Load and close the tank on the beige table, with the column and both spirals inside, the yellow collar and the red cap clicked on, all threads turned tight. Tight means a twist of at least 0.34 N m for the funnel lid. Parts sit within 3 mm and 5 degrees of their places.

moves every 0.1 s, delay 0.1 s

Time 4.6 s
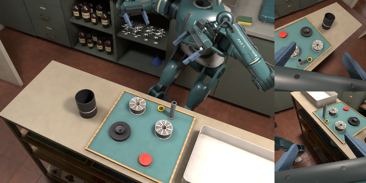C551 R505697529538554425422475442110e482730612 L546675449426565482475497597110e634686423

hold
R500498500 L500498500
R500493500e500493500 L500493500e500493500
R500486500e501486501 L500486500e501485500
R500480500e500480500 L500480500e500480500
R500475500e498476498 L500475500e498478500
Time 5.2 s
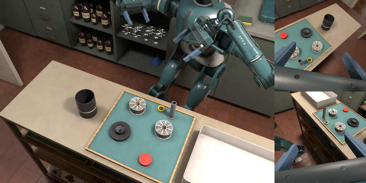C551 R505693529538554425422475442110e481727612 L546670449426565482475497597110e634683423

R500474500e497475498 L500474500e497477500
R500478500e499478500 L500478500e499479500
R500481500e500480500 L500480500e500480500
R500482500e501482501 L500482500e501481500
R500480500e500481500 L500481500e500481500
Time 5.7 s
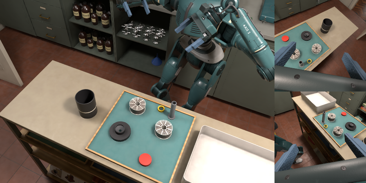C551 R505680529538554425422475442110e481714611 L546657449426565482475497597110e633671423

R500480500e500481500 L500481500e500481500
R500481500e500481500 L500480500e500480500
R500482500e501482500 L500481500e501481500
R500481500e500480500 L500481500e500480500
R500482500e501482501 L500483500e501482500
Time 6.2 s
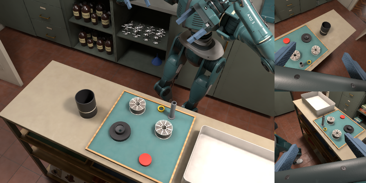C551 R505669529538554425422475442110e481703611 L546646449426565482475497597110e633660423

R500487500e504486502 L500487500e504484500
hold
hold
hold
hold
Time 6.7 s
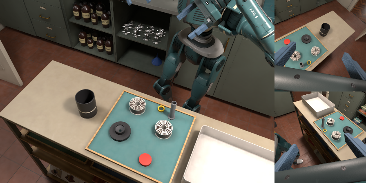C551 R505665529538554425422475442110e482698612 L546642449426565482475497597110e634653423

R500499500
hold
B501500509
B501500525
B502500542
B503500554
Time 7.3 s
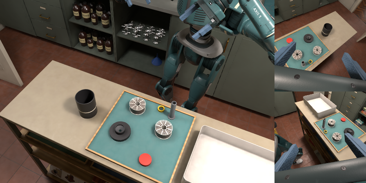C551 R506665524542554427425475439110e479697608 L551642446427565479470497595110e638653424

B504500559
B504500557
B503500549
B502500534
B501500516
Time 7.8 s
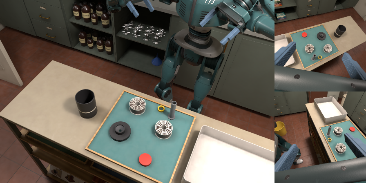C551 R512665505556554437440475424110e469697582 L572642438433565464451497587110e662653435

hold
hold
hold
hold
hold
L499500500
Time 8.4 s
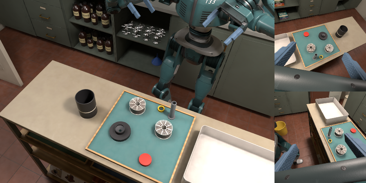C551 R512665504557554438441475424110e468697578 L574642438433565463450497586110e665653436

L497499499500499501500
L494497496500498503500
L491496494501498505500
L488495492501497507500
L485493490501496509500
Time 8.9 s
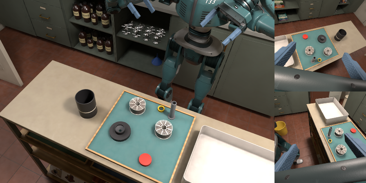C551 R512665504557554438441475424110e468697578 L570641436431561462447494585110e664654436

L482491489501496511500
L479489487500496513500
L477488486500496515500
L476487485501496516500e492504497
L474485485501496517500e492502497
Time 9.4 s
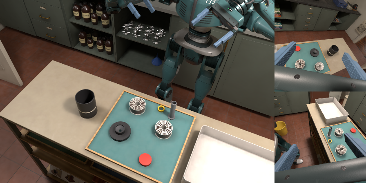C551 R512665504557554438441475424110e468697578 L559635428421544456444480580110e660656434

L473484486500497518500e490505496
L473483486500498519500e489509495
L472483488499499520500e487509495
L472484491499501521500e488509496
L472485495498503520500e486510496
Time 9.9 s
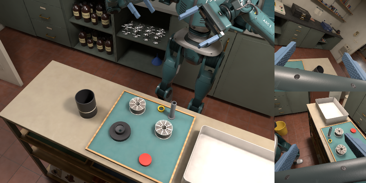C551 R512665504557554438441475424110e468697578 L544626421413514453452461578110e654659431

L472486500497506520500e486512496
L472490506497508519500e485514496
L473494512496511517500e485513496
L473499518495514516500e485515498
L473505524495516513500e484518498
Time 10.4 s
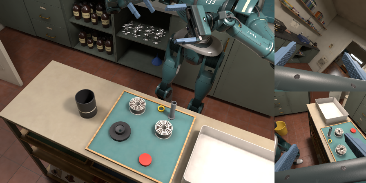C551 R512665504557554438441475424110e467697578 L528621424408479468480454586110e646665429

L474512532494518510500e482516499
L476519538493520507500e483518500
L478528542492521503500e483521501
L481532541491521501500e483520502
L484533539490519499500
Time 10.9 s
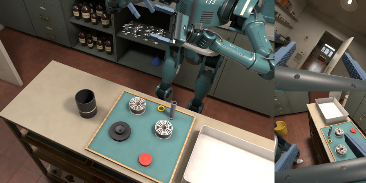C551 R512665504557554438441475424110e468697578 L514631443406465507520465591110e636675429

L487533534489515498500
L489532527487512499500e484525506
L490533521487509498500e485528508
L489536515487506496500e486527509
L488538511487504495500e487525510
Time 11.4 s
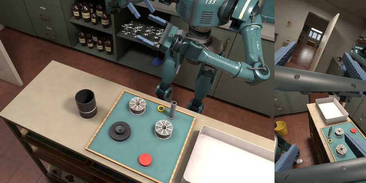C551 R512665504557554438441475424110e468697578 L508648458410473535540482590110e628688432

L487542508487502494500e487525512
L487545504488501492500e488525513
L488548501489500490500e489524513
L488550497490498488500e491522514
L489551494491496487500e491521515
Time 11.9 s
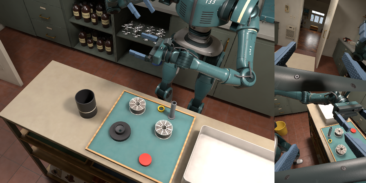C551 R512665504557554438441475424110e467697578 L500675462410498543543497590110e621702438

L490551491492495487500e492521515
L492552489493494486500e493520516
L495551487493493485500e494518516
L497550487494493485500e495517516
L499549486495492485500e495517516
